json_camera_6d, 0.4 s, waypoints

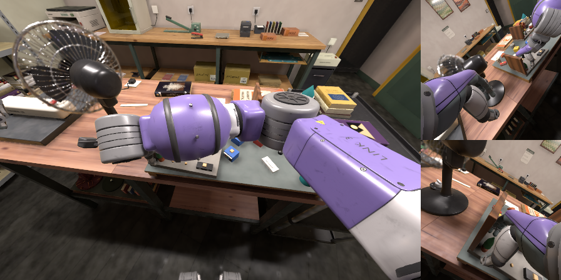R -165 41 445, -12 63 76, 14 -75 64, 54, tips 15 12 124, 24 82 125, 6 82 125, -10 40 65. L -431 -21 262, 0 66 75, -49 66 -58, 29, tips 15 -24 124, 24 -68 125, 6 -70 125, -10 -40 66. Base. Head 0 49. Camera 466, 0 -66 -75
{"right": {"position": [-0.165, 0.041, 0.445], "rotation": [-0.982, -0.188, -0.003, 0.142, -0.752, 0.644], "gripper": 0.054, "thumb": [0.015, 0.012, 0.124], "index": [0.024, 0.082, 0.125], "middle": [0.006, 0.082, 0.125], "ring": [-0.010, 0.040, 0.065]}, "left": {"position": [-0.431, -0.021, 0.262], "rotation": [0.874, 0.366, -0.319, -0.486, 0.657, -0.576], "gripper": 0.029, "thumb": [0.015, -0.024, 0.124], "index": [0.024, -0.068, 0.125], "middle": [0.006, -0.070, 0.125], "ring": [-0.010, -0.040, 0.066]}, "base": [0.000, 0.000, 0.000], "head": [-0.002, 0.849]}

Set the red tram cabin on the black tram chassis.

{"right": {"position": [-0.156, 0.006, 0.420], "rotation": [-0.987, -0.157, -0.019, 0.108, -0.756, 0.645], "gripper": 0.069, "thumb": [0.015, 0.006, 0.124], "index": [0.024, 0.089, 0.125], "middle": [0.006, 0.089, 0.125], "ring": [-0.010, 0.041, 0.065]}, "left": {"position": [-0.431, -0.021, 0.262], "rotation": [0.874, 0.366, -0.319, -0.486, 0.657, -0.577], "gripper": 0.029, "thumb": [0.015, -0.024, 0.124], "index": [0.024, -0.069, 0.125], "middle": [0.006, -0.070, 0.125], "ring": [-0.010, -0.040, 0.066]}, "base": [0.000, 0.000, 0.000], "head": [-0.002, 0.848]}
